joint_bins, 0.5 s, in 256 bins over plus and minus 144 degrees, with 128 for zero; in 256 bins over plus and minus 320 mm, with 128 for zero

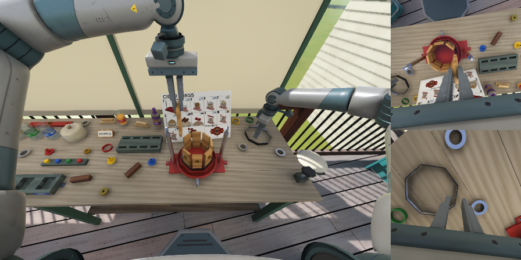R joints 96 48 -118 87 96 -67 -12, 650 -383 81, 0 0 -100, -75 66 0, 28. L joints 112 24 -86 107 -67 96 -95, 510 50 394, 0 0 -100, 0 100 0, 11. Torso joints 738. Base. Head -1 46. Camera 137 -4 664, 69 -1 -72, -2 -100 0

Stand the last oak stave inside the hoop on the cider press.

128 128 128 128 128 128 128 55 120 128 122 132 118 122 131 0 128 128 128 128 128 128
